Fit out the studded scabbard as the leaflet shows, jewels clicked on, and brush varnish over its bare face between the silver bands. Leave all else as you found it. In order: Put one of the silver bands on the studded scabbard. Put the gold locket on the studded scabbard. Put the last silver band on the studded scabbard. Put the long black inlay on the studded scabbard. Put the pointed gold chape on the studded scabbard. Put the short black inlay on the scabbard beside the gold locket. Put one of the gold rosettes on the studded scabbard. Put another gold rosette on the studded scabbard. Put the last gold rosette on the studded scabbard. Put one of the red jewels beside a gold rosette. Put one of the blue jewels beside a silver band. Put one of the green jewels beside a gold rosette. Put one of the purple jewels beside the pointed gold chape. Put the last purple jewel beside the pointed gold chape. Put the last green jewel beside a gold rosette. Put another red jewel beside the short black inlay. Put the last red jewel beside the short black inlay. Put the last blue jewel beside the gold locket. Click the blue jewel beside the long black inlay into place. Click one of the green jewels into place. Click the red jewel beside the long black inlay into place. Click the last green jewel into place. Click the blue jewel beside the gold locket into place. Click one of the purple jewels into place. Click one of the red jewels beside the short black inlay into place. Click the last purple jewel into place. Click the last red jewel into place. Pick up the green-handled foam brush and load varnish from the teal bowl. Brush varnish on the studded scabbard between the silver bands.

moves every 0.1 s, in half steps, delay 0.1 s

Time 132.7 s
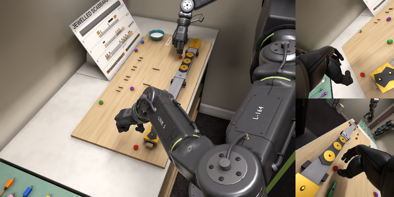C545 R535668501500600500465500406028t513519604i520560605m505559605r492534555l482533550e608595529 L481653367500600500593500464022t514485590i513436591m505464562r492466555l483467550e531587291

R500524500
R500540500
R502548499
R502542499
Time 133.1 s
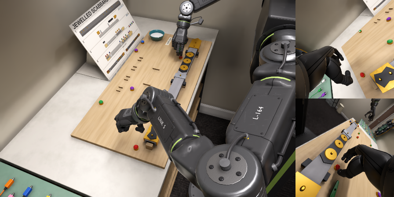C545 R535672501500600500465500406028t513519604i520560605m505559605r492534555l482533550e607596529 L481653367500600500593500464022t514485590i513436591m505464562r492466555l483467550e531587291

R502532499t500503500i500497500m500498500
R502518499t500505500i500495500m500495500
R502510499
Rt500504500i500495500m500495500e494496500
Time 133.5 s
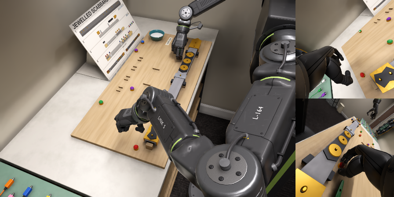C545 R535677501500600500465500406022t513522604i520556605m505556605r492534555l482533550e605599528 L481653367500600500593500464022t514485590i513436591m505464562r492466555l483467550e531587291

Rt500504500i500495500m500495500
Ri500495500m500495500
Rt500504500i500495500m500495500
Rt500502499i500498499m500499499
